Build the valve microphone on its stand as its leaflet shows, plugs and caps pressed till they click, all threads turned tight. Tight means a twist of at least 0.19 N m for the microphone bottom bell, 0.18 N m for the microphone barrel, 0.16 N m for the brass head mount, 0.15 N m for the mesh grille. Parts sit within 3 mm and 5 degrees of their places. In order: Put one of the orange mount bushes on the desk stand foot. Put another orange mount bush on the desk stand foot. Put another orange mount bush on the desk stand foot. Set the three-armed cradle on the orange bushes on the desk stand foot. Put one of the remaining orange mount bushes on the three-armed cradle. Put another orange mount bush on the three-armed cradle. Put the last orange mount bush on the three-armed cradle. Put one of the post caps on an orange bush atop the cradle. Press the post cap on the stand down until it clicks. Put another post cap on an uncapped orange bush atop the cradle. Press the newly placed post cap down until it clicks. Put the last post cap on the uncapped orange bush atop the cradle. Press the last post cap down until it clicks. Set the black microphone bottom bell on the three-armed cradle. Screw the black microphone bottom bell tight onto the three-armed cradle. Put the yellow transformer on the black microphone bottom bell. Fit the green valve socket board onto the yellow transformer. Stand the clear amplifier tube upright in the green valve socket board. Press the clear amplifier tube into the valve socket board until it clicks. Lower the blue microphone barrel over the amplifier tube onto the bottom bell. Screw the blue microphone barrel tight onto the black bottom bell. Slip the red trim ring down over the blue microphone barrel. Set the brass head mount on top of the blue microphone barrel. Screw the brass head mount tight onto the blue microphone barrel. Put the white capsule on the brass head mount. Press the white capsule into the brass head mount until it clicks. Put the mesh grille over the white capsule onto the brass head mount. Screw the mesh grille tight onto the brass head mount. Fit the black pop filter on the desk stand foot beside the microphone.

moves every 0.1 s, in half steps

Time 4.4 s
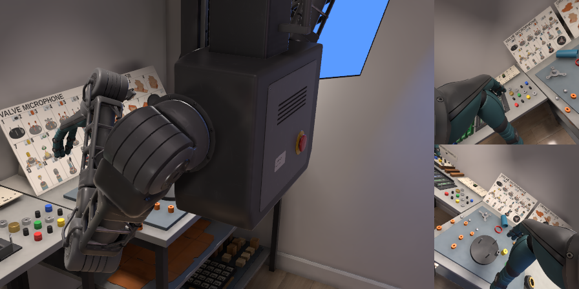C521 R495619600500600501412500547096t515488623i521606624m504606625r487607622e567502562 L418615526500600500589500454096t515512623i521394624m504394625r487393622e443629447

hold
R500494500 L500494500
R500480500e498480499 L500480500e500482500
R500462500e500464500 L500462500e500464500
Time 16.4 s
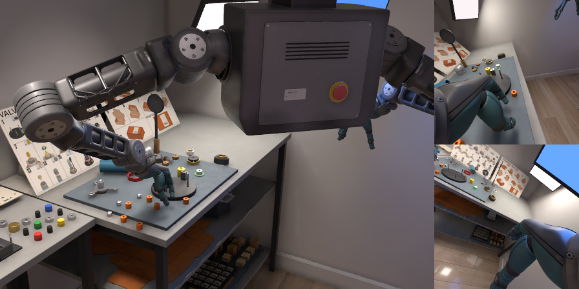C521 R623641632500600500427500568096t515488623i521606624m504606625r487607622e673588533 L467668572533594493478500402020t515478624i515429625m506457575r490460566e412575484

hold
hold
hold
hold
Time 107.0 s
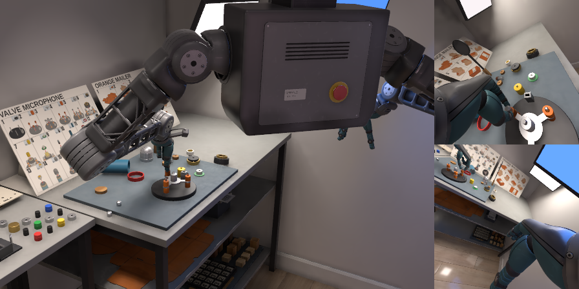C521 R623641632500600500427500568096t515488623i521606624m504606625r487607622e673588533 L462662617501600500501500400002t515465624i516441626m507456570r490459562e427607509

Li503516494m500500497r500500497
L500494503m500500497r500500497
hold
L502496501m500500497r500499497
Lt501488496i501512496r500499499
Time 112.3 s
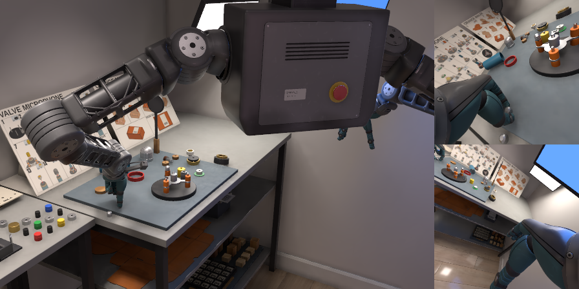C521 R623641632500600500427500568096t515488623i521606624m504606625r487607622e673588533 L428676580500600500529500404006t515469625i515440626m507456574r490460566e418583479

Lt500495500i501507500
Lt500498499i501504499
Lt500494498i501507497m500500499r500500499
Lt501489496i502511495m500500497r500500497
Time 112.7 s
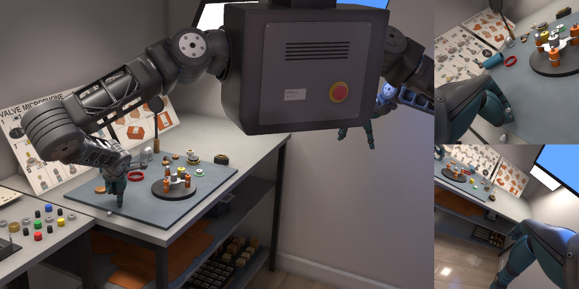C521 R623641632500600500427500568096t515488623i521606624m504606625r487607622e673588533 L428676580500600500529500404004t515468625i516443626m507456573r490460566e418583479

Lt501487496i502512496
L500488500m500500497r500500497
L500464500500504500500t501490497i501510497m500500497r500500497
L505438503500512500500t501494499i500506498m500500497r500500497e462428515
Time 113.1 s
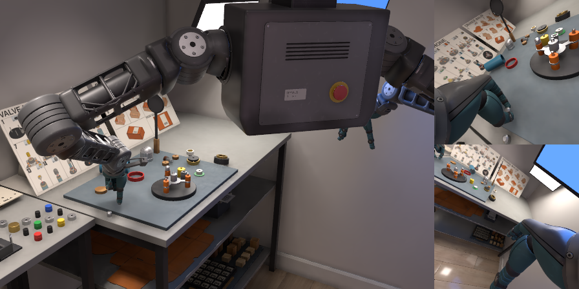C521 R623641632500600500427500568096t515488623i521606624m504606625r487607622e673588533 L428671580500600500527500404003t515467624i516443626m507456569r490460561e417580479

L515418510500520500500t501495499i500505498m500500497r500500497e456408527
L538420522500528500500m500500497r500499498e465426529
L564436534500532500500e473454542
L570460536498528499500r500499500e480486545
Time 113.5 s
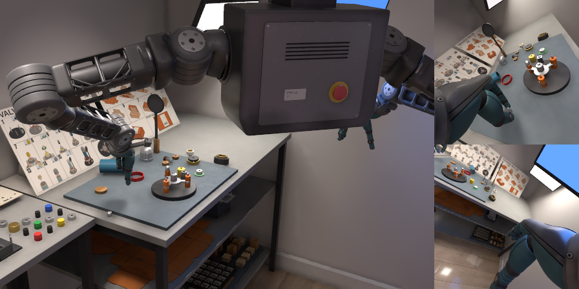C521 R623642632500600500427500568096t515488623i521606624m504606625r487607622e673588533 L437657585500600500508501400004t515468625i516443626m507456566r490459559e410566485

L558478532500522500500e495518528
L550494526500518500500e511554505
L551500524500516500500e519568501
L563502533498520499500e522578511
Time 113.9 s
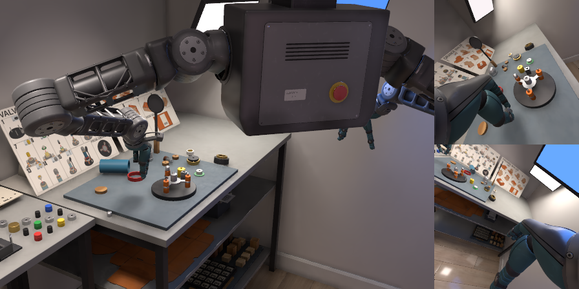C521 R623641632500600500427500568096t515488623i521606624m504606625r487607622e673588533 L448655590499600500495500400004t515468625i516443626m507456566r490459559e410574488

L577502540500526500500
L575508539501526498500m500500501
L562512530501522498500
L536510518500512500500t501494498
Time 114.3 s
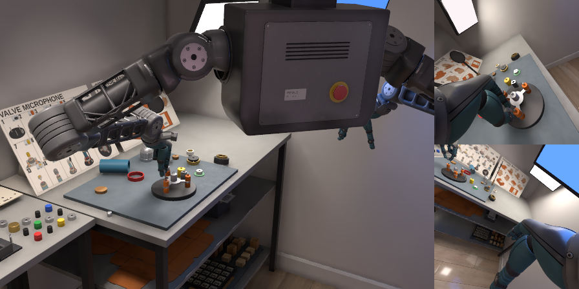C521 R623641632500600500427500568096t515488623i521606624m504606625r487607622e673588533 L462657597500600500478500402004t515468624i516443626m507456567r490459559e416589494

L516504509500506500500
hold
hold
hold
hold
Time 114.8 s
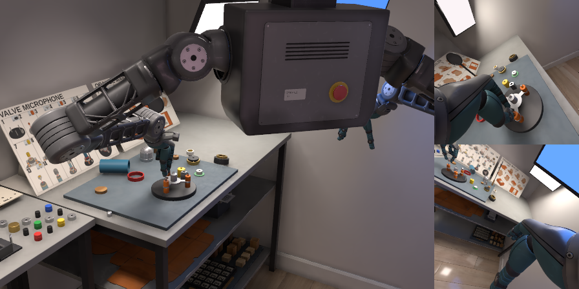C521 R623641632500600500427500568096t515488623i521606624m504606625r487607622e673588533 L463657598500600500477500403004t515468624i516443626m507456567r490459559e417591495

L500506500496500502500
L501512498494500505500
L503516500
L503514500
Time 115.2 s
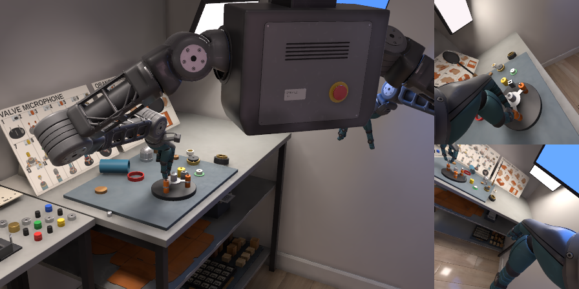C521 R623641632500600500427500568096t515488623i521606624m504606625r487607622e673588533 L463659598498600497477497403004t515468624i516443626m507456567r490459559e418593496

L498514499499500502500
L498516499
hold
hold
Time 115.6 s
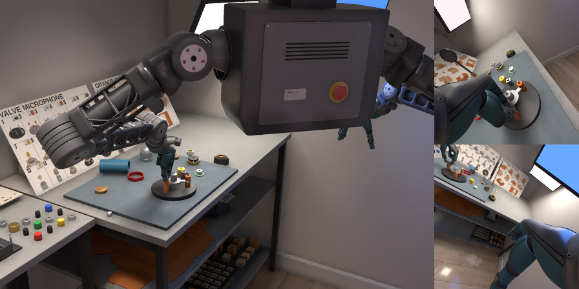C521 R623641632500600500427500568096t515488623i521606624m504606625r487607622e673588533 L463662598497600497477496403003t516467624i516442626m507456567r490459559e418595496

L498500499i501507498m500500499
Lr500499499
Lt500497500i501505499
Lt500499500i500502500m500500501r500501500
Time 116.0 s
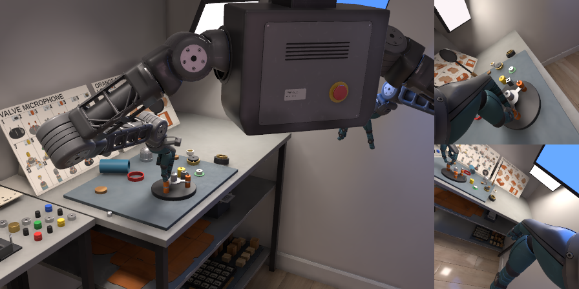C521 R623641632500600500427500568096t515488623i521606624m504606625r487607622e673588533 L463662598497600497477496403004t516467624i516442626m507456566r490458558e418595496

Lt500501500i500499500r500501501
Lt500503500i500497500
Lt500504499i500497499
Lt500502500
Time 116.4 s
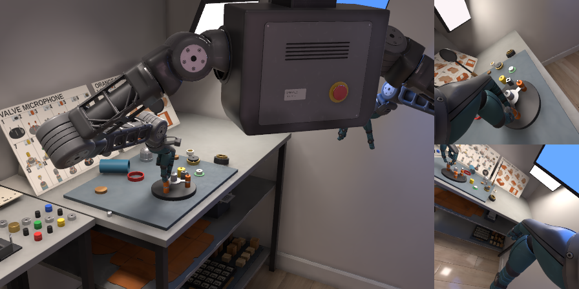C521 R623641632500600500427500568096t515488623i521606624m504606625r487607622e673588533 L463662598497600497477496403008t516470624i516439626m507456567r490459559e418595496

Lt500499500
Li499497500m500500502r500500502
L500498500t499499500m500501503r500501504
L497486500503500495500m500501504r500501505
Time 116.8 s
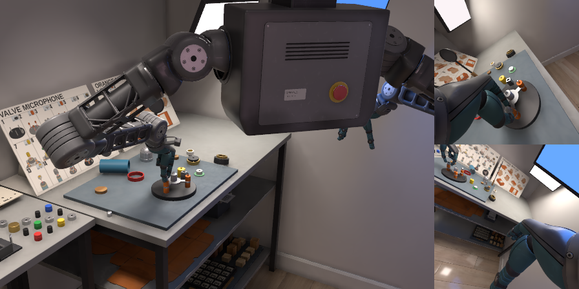C521 R623641632500600500427500568096t515488623i521606624m504606625r487607622e673588533 L463662598497600497477496403008t515469624i515436625m507457570r490460562e418595496

L496474499506500492500t500501500m499501503
L496478499m499500502r500500502
Lm500500502r500500501
Lr500500501
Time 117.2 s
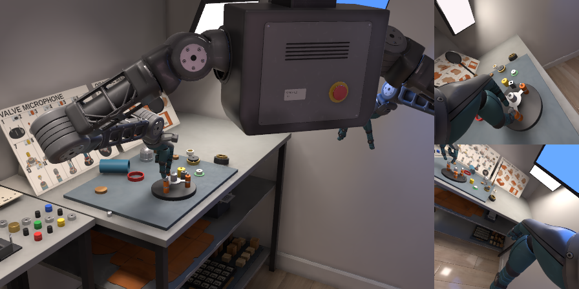C521 R623641632500600500427500568096t515488623i521606624m504606625r487607622e673588533 L462658598501600499477500403009t515470624i515435625m507457573r490460565e416591495

L500500500i500501500m500499502
hold
hold
L498500499
hold
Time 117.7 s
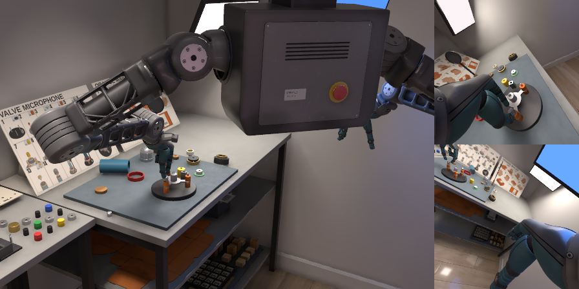C521 R623641632500600500427500568096t515488623i521606624m504606625r487607622e673588533 L462658598500600499477500403009t515470624i515436626m506456574r490460566e416591495

hold
hold
L500502500t500496500i501505500
hold
L500502500i501506500
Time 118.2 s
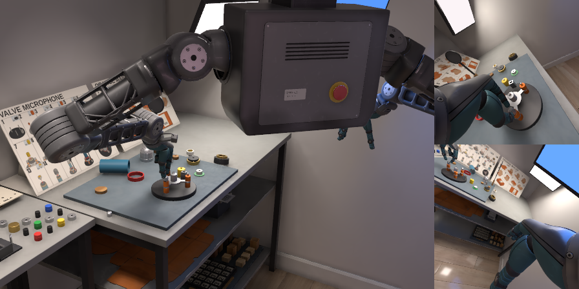C521 R623641632500600500427500568096t515488623i521606624m504606625r487607622e673588533 L462659597500600499477500403005t515467624i516440626m506456574r490460566e416591495

L500502500t499497500i500504500
L500504500t500497500
Lt500497501
Lt500498499i501505498
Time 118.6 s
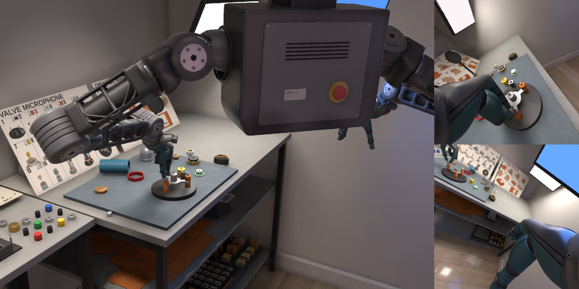C521 R623641632500600500427500568096t515488623i521606624m504606625r487607622e673588533 L462659598501600500477500403000t515464624i516443626m506456574r490460566e416591495

L498506499t500496498i501508497m500500498r500500499
L499524492t500499500i500500501m500501500r500500501
L497538483t500499500i500501500
L497538480499500502500t501496499i501505498m500500499r500500499
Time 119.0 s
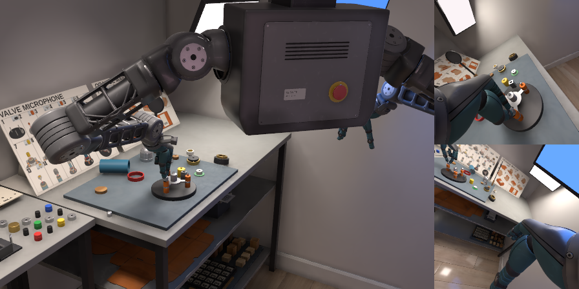C521 R622641632500600501427500568096t515488623i521606624m504606625r487607622e673588533 L462660598501600501477502403000t515462624i516445626m506457574r490460566e417591494

L500538480
Lm500500498r500500497
Lm500500498r500499498
L500532483i501505499m500500499
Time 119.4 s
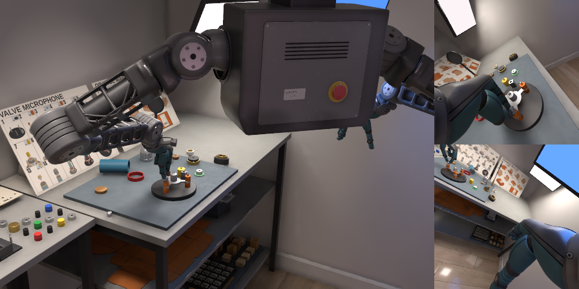C521 R622642632500600501427499568096t515488623i521606624m504606625r487607622e673588533 L462660598500600503477503403000t515461623i516444625m506457571r490459563e417591493

L501514491t500499500i500502500r500500501
L502496497t500501500i500499500m500500501
L503498500t500504500i500497500
L500504500t500506500i499495500
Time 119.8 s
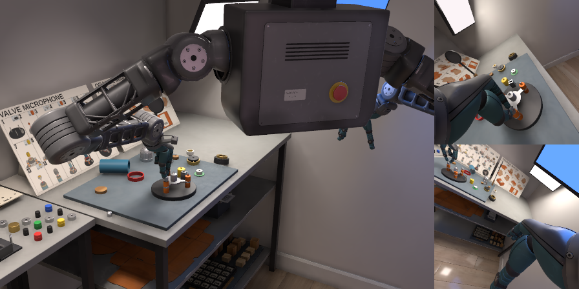C521 R623642632500600500427500568096t515488623i521606624m504606625r487607622e673588533 L462660597500600500477500403000t515463623i516442625m506456572r490460564e417591494

L502514501t500507501i499493500m500500501r500500501
L502518501t500506501i499492500m500500502
L503514500t500504501i499494500r500500501
Li500498500r500500501
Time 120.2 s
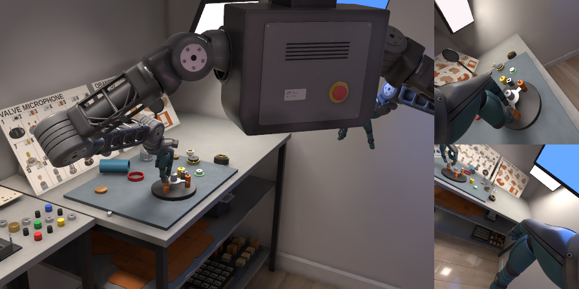C521 R623641632500600500427500568096t515488623i521606624m504606625r487607622e673588533 L462662598500600500477500403010t515470624i515434625m506456574r490460565e418593495

Li500501500
Lt500501500
Lt500495500i500504500
Lt500496500
Lt500496500i500504500
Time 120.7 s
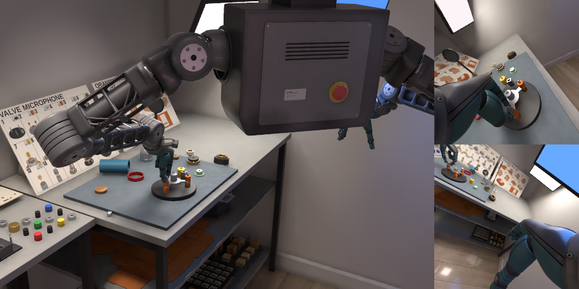C521 R623641632500600500427500568096t515488623i521606624m504606625r487607622e673588533 L462662598500600500477500403005t515467624i515438625m506456574r490460566e418593494

Lt500496500i500504500
Li500504500
Lt500498499i500502499
Lt501493497i501508497m500500498r500500498
Lt501487495i502513495m500500497r500500497
Lt501486495i502514495m500500497r500500497
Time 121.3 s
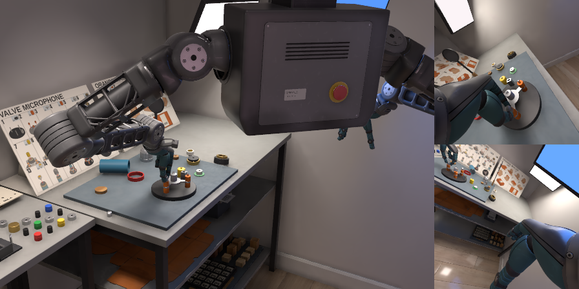C521 R623641632500600500427500568096t515488623i521606624m504606625r487607622e673588533 L462662598500600500477500403002t515465624i516440625m507456573r490460564e418593494

L499496502m500500497r500500497
L499494502t502487496m500500497r500500497
Lm500500497r500500497
Lm500500497r500500497
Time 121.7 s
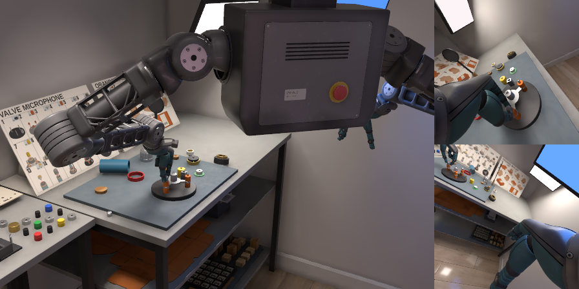C521 R623641632500600500427500568096t515488623i521606624m504606625r487607622e673588533 L462662598500600500477500403002t515465624i516440625m507456569r490460560e418593495

hold
Lm500500497r500499498
Lt501490497i502510497
Lt500496499i500503499m500500501r500500501
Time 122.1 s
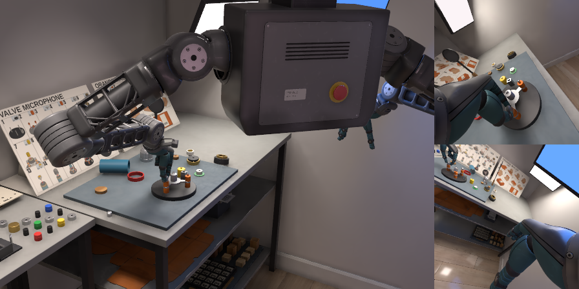C521 R623641632500600500427500568096t515488623i521606624m504606625r487607622e673588533 L462662598500600500477500403002t515465624i516440625m507456566r490459558e418593495

Lt500501500i500499500
Lt500503500i499497500
Lt500505500i500495500
Lt500509500i500492500m500500502r500501503
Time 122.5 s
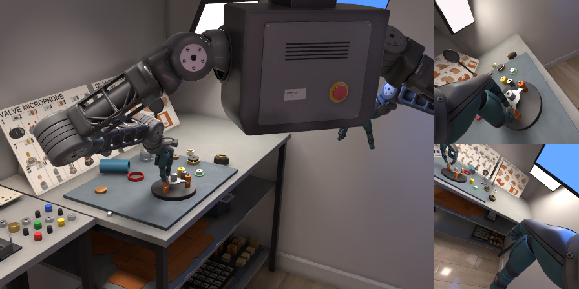C521 R623641632500600500427500568096t515488623i521606624m504606625r487607622e673588533 L462662598500600500477500403008t515469624i515437625m507456568r490459559e418593495

L501500498m500501504r500501505
Lm499501505r500500505
Lr500500504
Lm500500502
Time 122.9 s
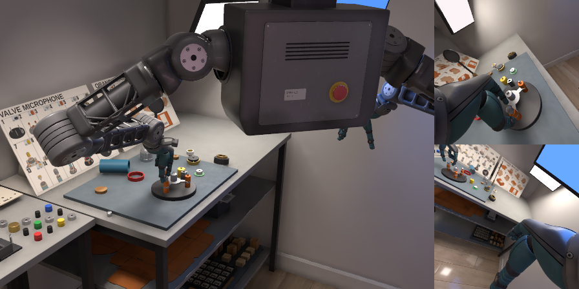C521 R623641632500600500427500568096t515488623i521606624m504606625r487607622e673588533 L462662598500600500477500403018t515476624i516431625m506457572r490460565e418593495

L500498500m500499502
L500478500500496500500
L498458499500492500500
L489452492500480500500
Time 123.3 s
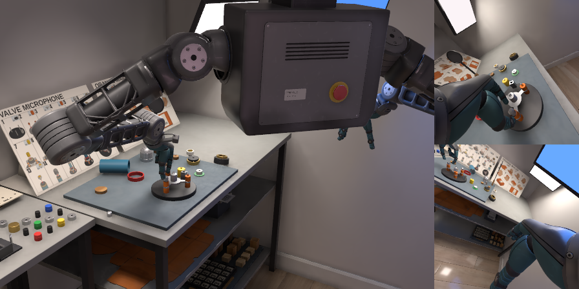C521 R623641632500600500427500568096t515488623i521606624m504606625r487607622e673588533 L462657598500600500480500402018t515476624i516430625m506456574r490460566e417591494

L476460483500468500500
L465484473500462500500
L458506470500460500500
L454520467500460500500
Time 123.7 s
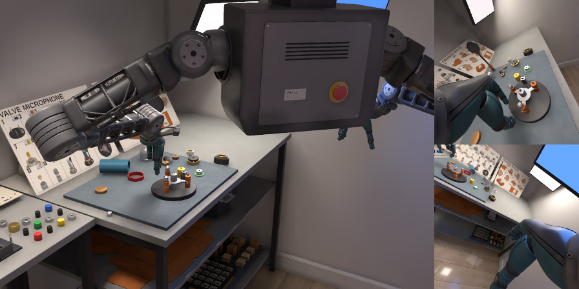C521 R623641632500600500427500568096t515488623i521606624m504606625r487607622e673588533 L456653593500600500504500400019t515476624i516430625m506456574r490460566e416587488

L454524467500460500500
L457526467499462502500
L457526467499462502500
L456526469499462502500
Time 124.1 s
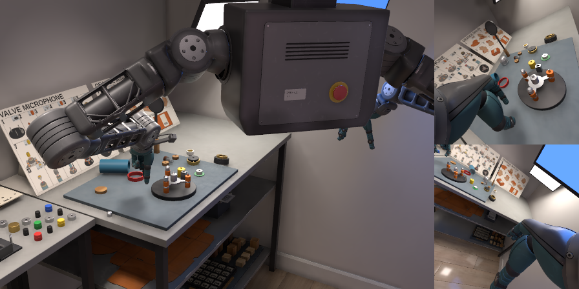C521 R623641632500600500427500568096t515488623i521606624m504606625r487607622e673588533 L447658586500600500531500405019t515476624i516430625m506456574r490460566e420588480

L456524469500460500500
L456524469500460500500e529516469
L457526467500460500500
L454526467499462502500
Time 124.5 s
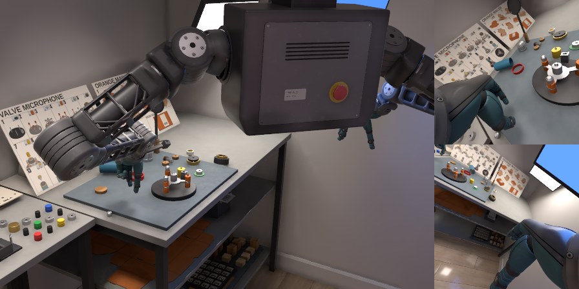C521 R623641632500600500427500568096t515488623i521606624m504606625r487607622e673588533 L437663580501600500557500418019t515476624i516430625m506456574r490460566e427591474

L457524467499462502500
L457524467499462502500
L456524469499460502500
L458524470500462500500e531520488
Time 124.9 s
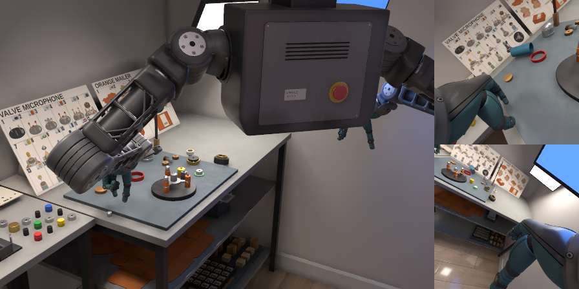C521 R623641632500600500427500568096t515488623i521606624m504606625r487607622e673588533 L428668573500600500577500436019t515476624i516430625m506456574r490460566e434596469

L463520473500466500500e524516490
L472514480499476502500
L482510487499484502500
L492504494
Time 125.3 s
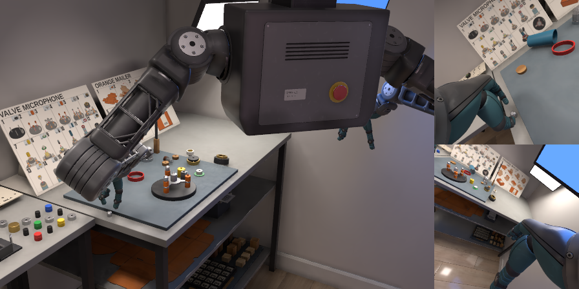C521 R623642632500600500427500568096t515488623i521606624m504606625r487607622e673588533 L422672569500600500587500452019t515476624i516430625m506456574r490460566e438599468

L497502498
L498500499500500500500
hold
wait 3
L502516501
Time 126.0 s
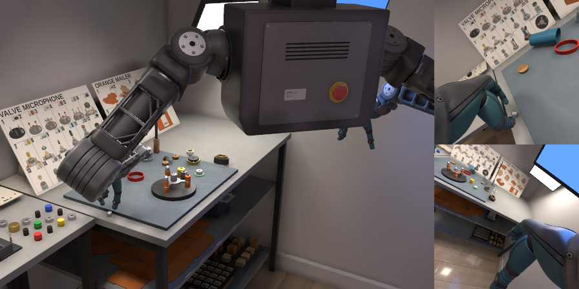C521 R623641632500600500427500568096t515488623i521606624m504606625r487607622e673588533 L422672568500600500588500452019t515476624i516430625m506456574r490460566e438599468

L503532502502498501500
L502538501
L502532501
L500518500
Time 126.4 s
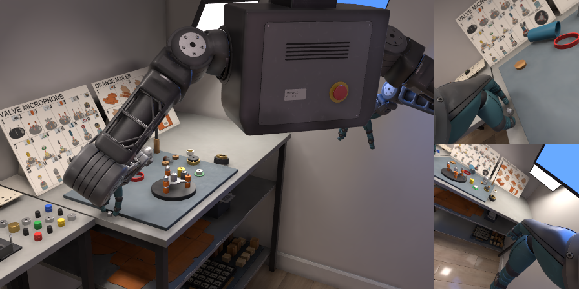C521 R623641632500600500427500568096t515488623i521606624m504606625r487607622e673588533 L422678568500600500588500453019t515476624i516430625m506456574r490460566e441602469

hold
hold
hold
Lt500496500i499504500
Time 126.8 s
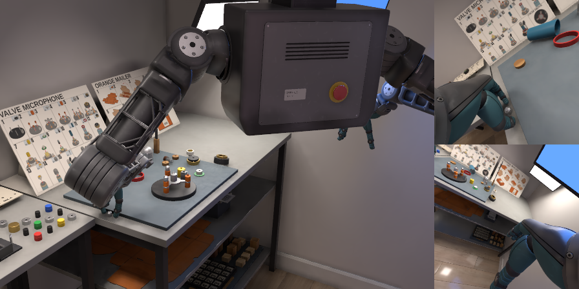C521 R623641632500600500427500568096t515488623i521606624m504606625r487607622e673588533 L422679568500600500588500453018t515476624i516431625m506456574r490460566e441603469

hold
Lt500496500i500504500
Lt500496500i500504500
Li500504500
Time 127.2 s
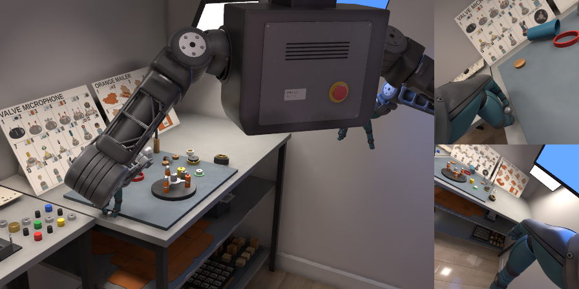C521 R623641632500600500427500568096t515488623i521606624m504606625r487607622e673588533 L422679568500600500588500453010t515471624i515436625m506456574r490460566e441603469

Lt500497500i500504500
Lt500497500i501505500
Lt500496500i501505500
Lt500496500i501505500
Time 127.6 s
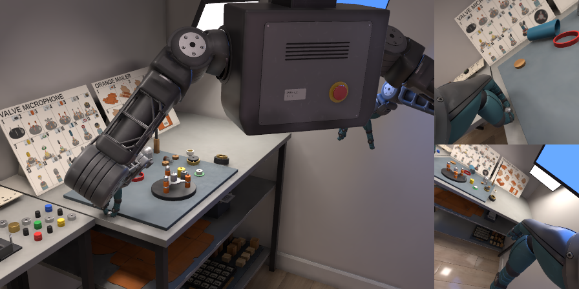C521 R623641632500600500427500568096t515488623i521606624m504606625r487607622e673588533 L422679568500600501588500453005t515468624i516440626m506456574r490460566e441603469

Lt500499500i500501500
Lt500496499i500505498m500500499r500499499
Lt501491497i501509496m500500497r500500497
L500498500t501489496i502511496
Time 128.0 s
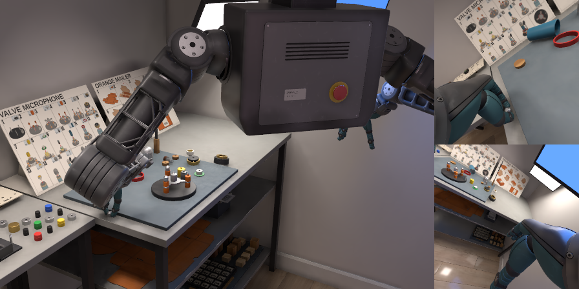C521 R623641632500600500427500568096t515488623i521606624m504606625r487607622e673588533 L422679568500600500588500453003t515467624i516442625m506456572r490460564e441603469

L500478500500504500500i502509497m500500497r500500497
L499452502500508500500t501489497i502510497m500500497r500500497e473468490
L497430500500520500500t501493498i501507498m500500497r500500497
L500418503500530500500t500496499i500504499m500500497r500500497
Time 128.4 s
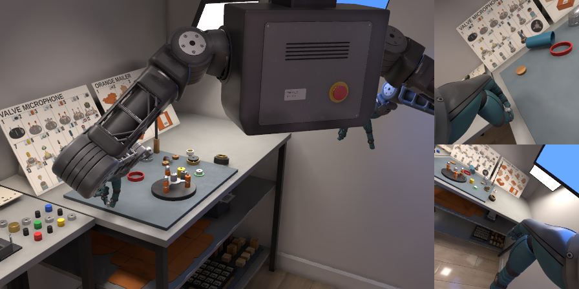C521 R623641632500600500427500568096t515488623i521606624m504606625r487607622e673588533 L422669569500600501583501445003t515467624i517442625m506456569r490460560e437597467

L513416509500536500500m500500497r500499498
L526420519500538500500
L544436531500538500500r500499500e455452515
L557452541498538499500e452466532
